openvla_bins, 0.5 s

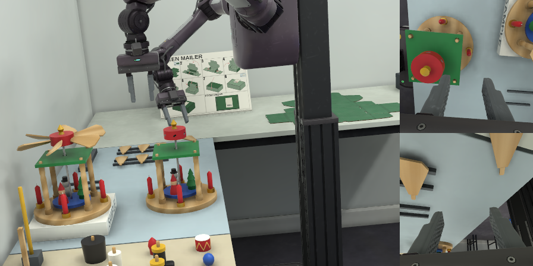R -84 -46 2316, 30 89 -35, 92 -17 37, 58. L -159 -100 1662, 9 96 26, -100 9 0, 40. Base. Camera 649, -9 -96 -26

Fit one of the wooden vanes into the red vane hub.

132 127 215 121 115 119 134 128 128 128 128 128 128 94 128 128 128
